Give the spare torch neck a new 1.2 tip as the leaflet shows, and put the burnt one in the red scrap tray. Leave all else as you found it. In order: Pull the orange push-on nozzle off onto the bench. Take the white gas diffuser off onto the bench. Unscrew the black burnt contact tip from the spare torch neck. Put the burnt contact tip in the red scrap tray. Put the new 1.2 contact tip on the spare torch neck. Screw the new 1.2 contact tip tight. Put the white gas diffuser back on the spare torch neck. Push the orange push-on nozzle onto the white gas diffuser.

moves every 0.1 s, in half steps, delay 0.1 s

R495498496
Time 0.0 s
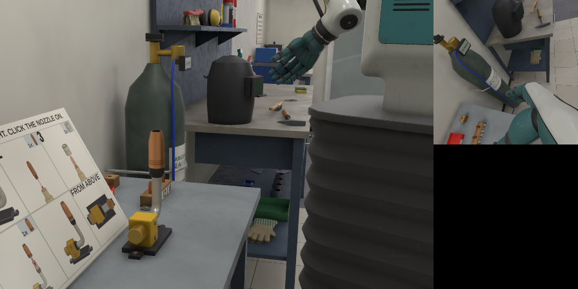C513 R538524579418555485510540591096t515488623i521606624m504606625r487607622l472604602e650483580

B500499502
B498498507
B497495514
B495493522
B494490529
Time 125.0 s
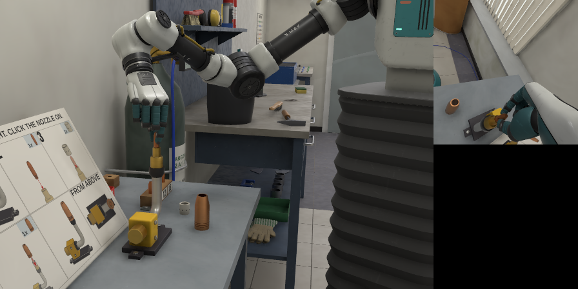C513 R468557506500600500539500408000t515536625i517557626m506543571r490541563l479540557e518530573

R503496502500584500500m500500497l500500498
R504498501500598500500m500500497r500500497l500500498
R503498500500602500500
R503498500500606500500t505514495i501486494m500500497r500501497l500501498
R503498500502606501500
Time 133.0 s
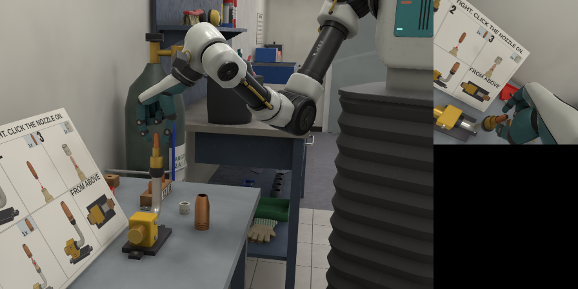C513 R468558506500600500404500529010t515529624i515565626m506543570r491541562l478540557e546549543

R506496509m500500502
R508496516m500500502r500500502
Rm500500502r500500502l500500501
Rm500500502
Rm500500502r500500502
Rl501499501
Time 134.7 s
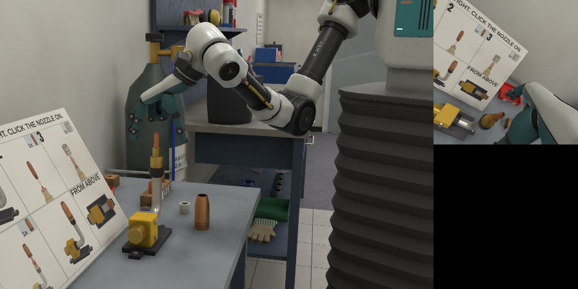C513 R469558508500600500404500529096t515488623i523603625m506605625r490541566l479539560e546550546

R501498506470478507500t500514501m500488500
R500498507456468509500t500513500m500487500
R500498507447462508500t500512500i500492499m500487500
R501498506445462504500t500513500i500488500m500488500
R502498504447464500500t500513500i500487500m500488500
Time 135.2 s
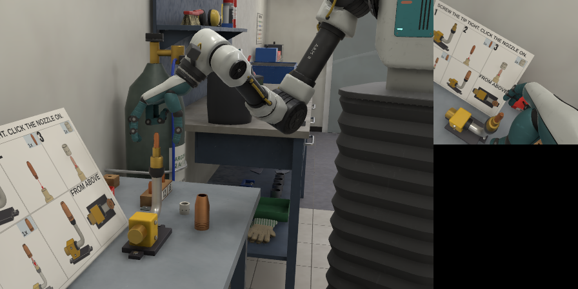C513 R468558508498595468400500505064t515507624i524588625m506585625r490541566l479539560e541548581

R503500500448466496500t500511500i500488500m500488500
R501502498450466493500t500510500i500488500m500489500
R501502498452466491500t500509500i500488500m500489500
R498500499457470490500t500509500i500493500m500496500
R496500499463476490500t500503500i500495500m500496500
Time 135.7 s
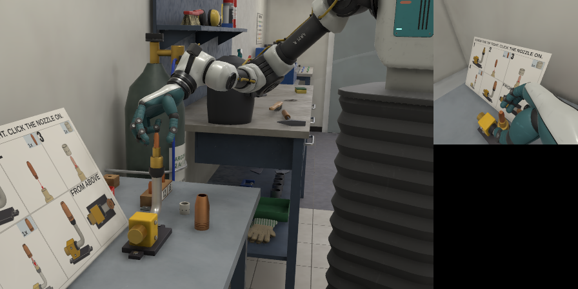C513 R469559508517573434403500475029t515524624i524569625m506568625r490541566l479539560e532525612

R494498501475486494500t500504500i500497500m500498500
Ri500498500m500498500r500500499
Rt500502500i500498500
R504496498500500500500t500504499i500498500m500498500
Rt500503500i500496500m500497500
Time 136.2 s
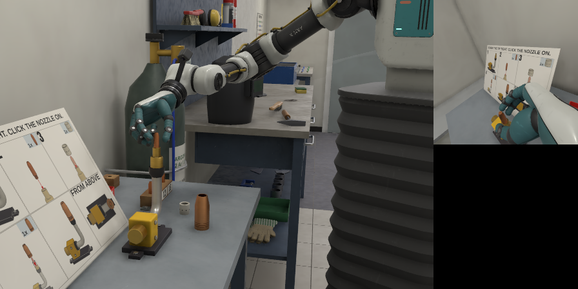C513 R468558508526562426406500467021t515529625i524564625m506565625r490540566l479539560e530521614

R501498498t500504500i500495500m500496500
Rt500503500i500495500m500496500
Rt500504500i500495500m500496500
Rt500504500m500496500
Rt500504500i500500499m500495500
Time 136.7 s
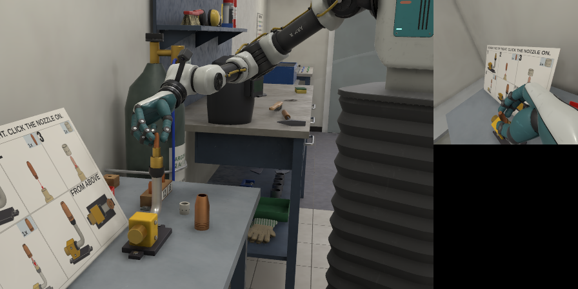C513 R468558508526562426406500467010t515534624i524559626m506559625r490540566l479539560e530521614

Rt500504500m500495500
Rt500505499i499495499m500498499
Rt502522491i497486496m499490495r500500498l500501498
Rt504535482i496479492m499484490r500500497l501500497
R502498497500502500500m499484490l501500497
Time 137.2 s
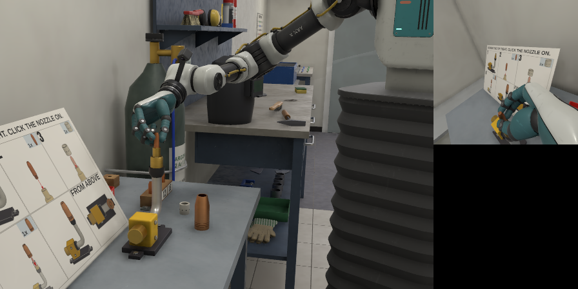C513 R468558508526562426406500467005t515538624i524558626m506557625r490541565l479539559e530521614

R503496500500508500500t505535481i495479491m499482490r500500497l501500497
R504496498500514500500t505537479i493479490m498481489r500500497
R506498499500524500500t506537479m499480489l500500498
R507498500500536500500t508540476i494476488m499479487r500500497l500500498
R508500499500546500500t508542474i496474487m499477487l500500498
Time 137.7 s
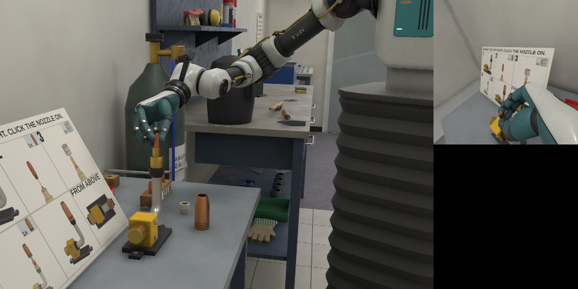C513 R468558508516562423402500479003t514539624i522557626m506557625r490540561l479539555e536528613

R510500497500552500500m498477486r500501497l500501498
R510498497500550500500l500501498
R507498498498544499500
R505498496498532499500r499501499l500501499
R504498498500522500500
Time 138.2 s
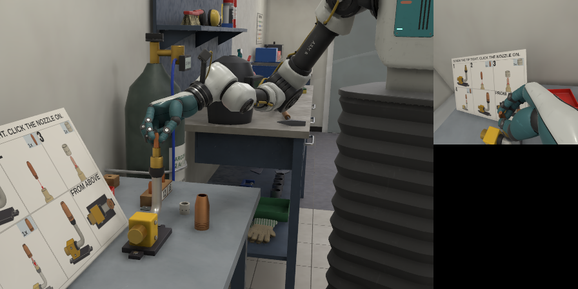C513 R469558507486562423402500518003t514539624i524557626m506557625r490541557l479540552e549545603

R504498498500518500500
R504498498500518500500t509541474r500501499l500501499
R504498498500518500500
R504498498499518502500
R504498498499516502500
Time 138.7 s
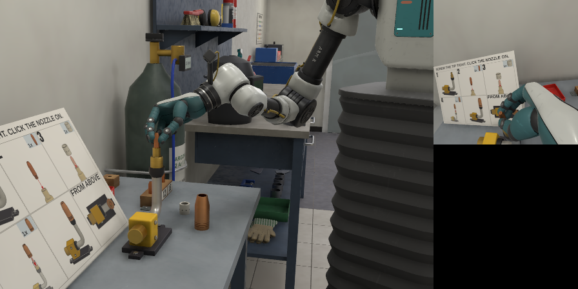C513 R469558507471562427407500536003t514539623i524557626m506557625r490542556l478542551e558554590

R502498497500516500500
R501498498500518500500
R504498498500518500500
R502498497500518500500
R501498498500518500500
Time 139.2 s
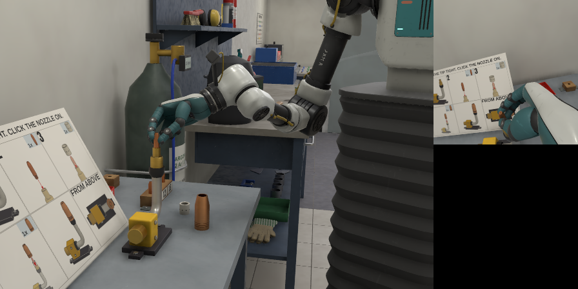C513 R469558507461562432413500550003t513540623i524557626m506557625r490542556l478542551e563558580

R501498498500518500500
R502498497500518500500
R501498498500518500500t511540475m498476485r500501500
R501498498499518502500
R501498498499518502500
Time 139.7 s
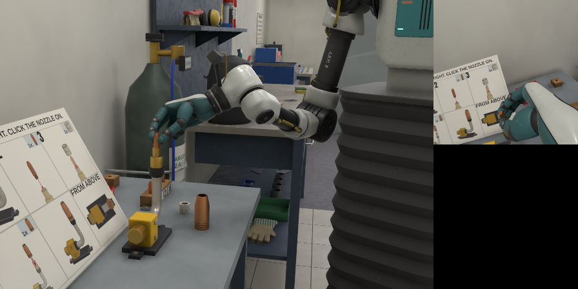C513 R469558507451562439422500563002t512540623i524557626m506557626r490543556l478542551e567560570

R501498498500518500500
R501498498500518500500t513540475i494473486m498475484
R501498498500518500500
R501500498500518500500
R501500498499518502500
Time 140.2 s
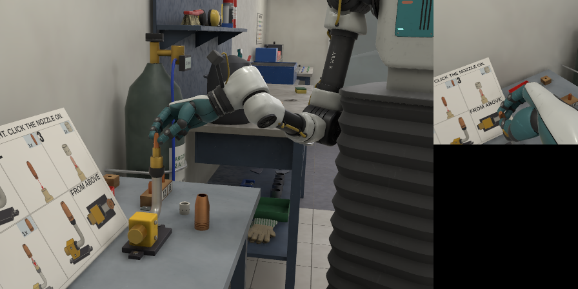C513 R470558507442562447433500574002t512540623i524557626m506557626r490543556l478542551e570560562

R501498498499518502500
R501498498500518500500
R501498498500520500500
R501498498502520501500
R501500498502518501500t514539475
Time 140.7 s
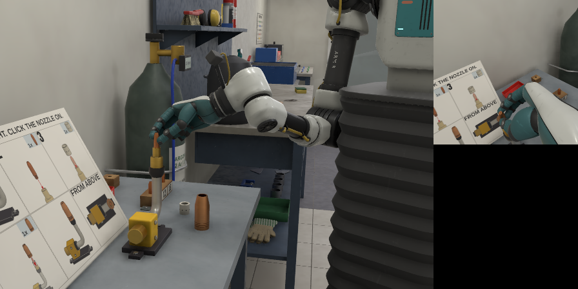C513 R470558507434562457445500584002t512540623i524557626m506557626r490543556l478542551e571559554

R501498498500518500500
hold
R500498500499506502500
Rt515538476i493472485m498474483
hold
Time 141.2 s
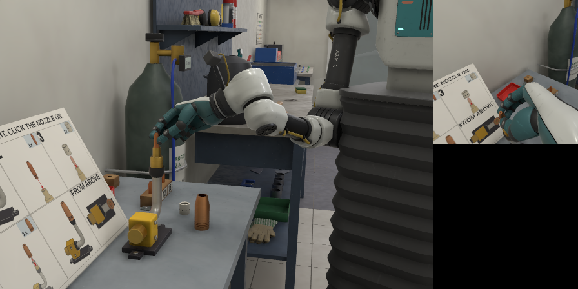C513 R470558506430562463454500589002t512541622i524557626m506558626r490543556l478542551e570559550

R503496500500500500500
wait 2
Rt516538476m498474482
hold
Rt509521491i496485494m499486492
Rt499500500i500499500m500499500
Rt500498500i500502500m500502500
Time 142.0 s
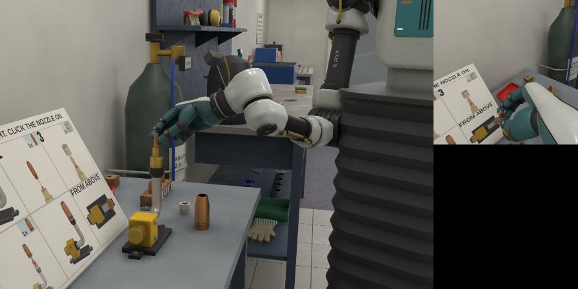C513 R470558506431562463453500588003t512540623i526558627m506558626r490543556l478542551e571559550

Rt500496500i500504500m500504500
Rt501492500i499509499m500508499r500499502l500499501
R501498498t503490501i498507498r500500504l501497503
Ri498504499m500502500r500499504l500499504
Rt502497501i499499500r500497504l500499503
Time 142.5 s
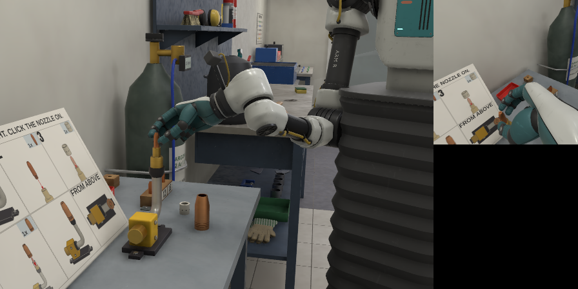C513 R470558506430562463454500589022t514530623i524566625m506566625r490543559l478540553e571559550

Rr500497504l501499506
Rr500499504
R506498502r500501503l501500504
R512498507r500500502
R514498508500502500500r500500502
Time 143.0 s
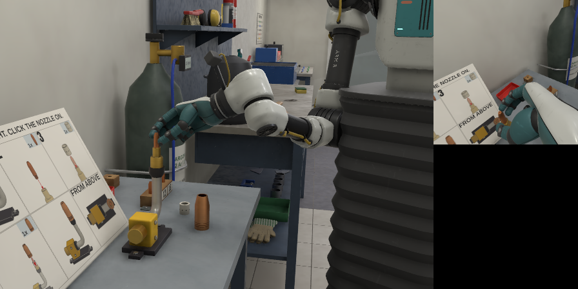C513 R471558507430562463454500589020t515529624i524564626m506564626r490541565l479539559e572559551

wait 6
R501498498
hold
hold
hold
Rt500499501i499502501m500499499
Rt500490502i499512502m499492494
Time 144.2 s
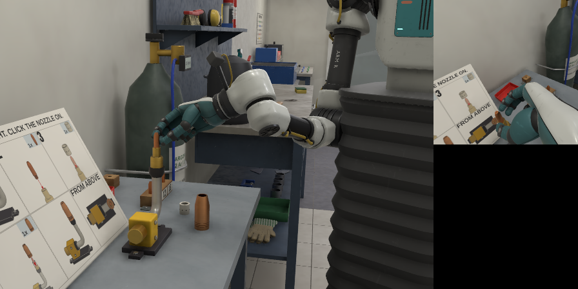C513 R471559507430562464454500589020t515529624i524564626m506564626r490540566l479539560e572559551

Rt500476503i496527502m499481477
Rt500465499i496535498m499480461
Rt501468497i494529496m501489459
Ri494516496m501497475
Rm501499490
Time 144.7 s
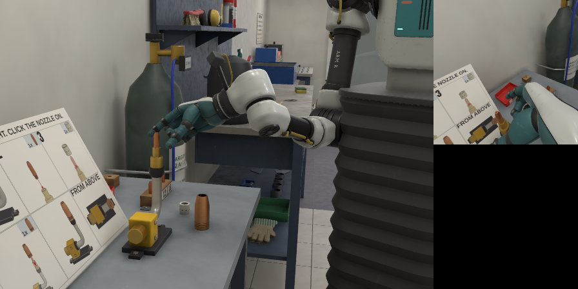C513 R471559507430562464455500589069t515490624i517605624m506543579r490540566l479539560e572559551

Rm500500495
Rm500501497
R506494502502494501500t500516501i500489501
R511490506502486501500i500488501
R514484511500476500500t500515501i500487501
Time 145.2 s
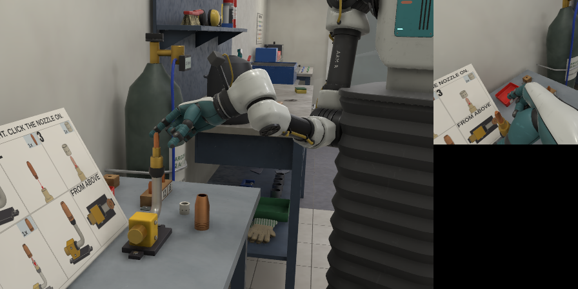C513 R472558508432562461451500587054t516500624i515595626m506544574r490540566l479539560e573559553

R519480514500468500500t500512500i500489500
R526480519500466500500t500514500i500488500
R534482528500470500500t500513500i500490500
R535496534500480500500t500504500i500490500
R531518536500490500500t500502500i500495500
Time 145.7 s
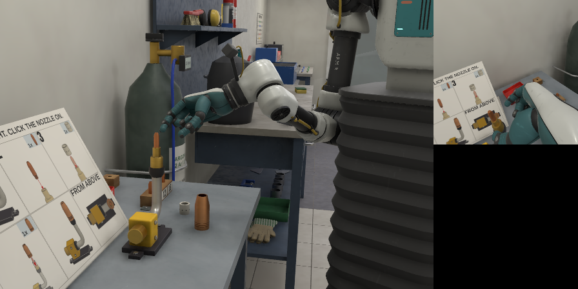C513 R479555513443562445430500572029t516517625i515579626m506544575r490540566l479539560e577561569

R526542542500494500500t500502500i500496500
R522560554500496500500t500499500
R522570567501496498500t500506499i501491499m500500499r500500499l500500499
R526572575501496498500t499500500i500499500m500500499r499500500l500499500
R529570574501496498500t499501500m500499500r499500500
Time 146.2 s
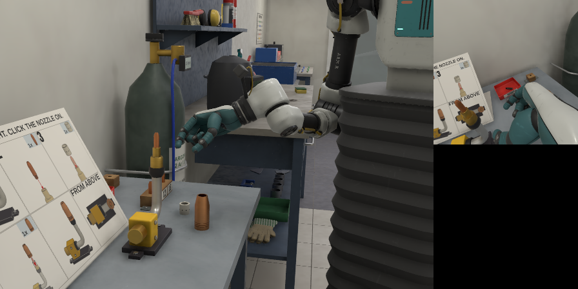C513 R485570528446563443427500569022t515520624i516571625m506544574r490540566l479539559e583556595

R530572573503496500500i499504500m500500501r500500501l500500501
R525574564503496500500
R519580552501496498500
R509576534501496498500
R500562513
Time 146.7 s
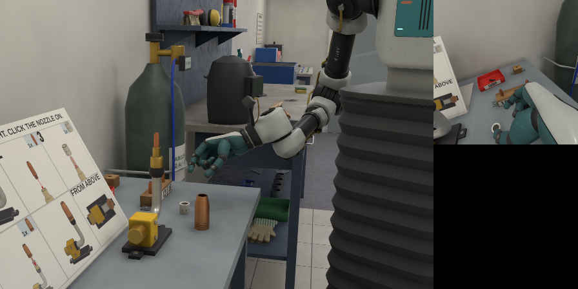C513 R491590544449564442425500566026t515519624i515575625m506543575r490540567l479539560e586546613

R497542500
R498518496
R500502497
hold
hold
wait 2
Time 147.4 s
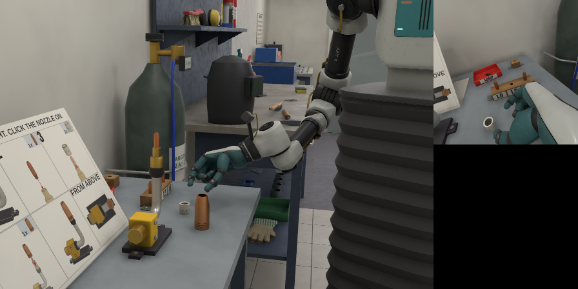C513 R490596544449564442425500566026t515519624i515575625m506543575r490540567l479539560e586547612

R498498496
hold
hold
hold
R488514483
R476530469
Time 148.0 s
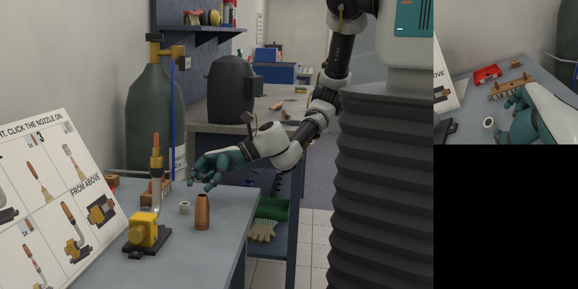C513 R490597544449564442425500566026t515519624i515575625m506543575r490540567l479539560e585548610

R472534461
R477530468
R479526472
R482522477
R489512484
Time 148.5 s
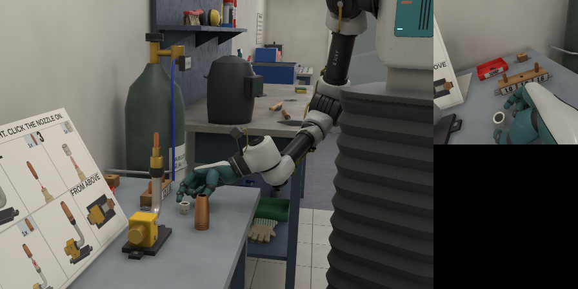C513 R483605536449564442425500566026t515519624i515575625m506543575r490540567l479539560e582554599

hold
hold
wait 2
Rt500506500i500495500
hold
Rt500506500
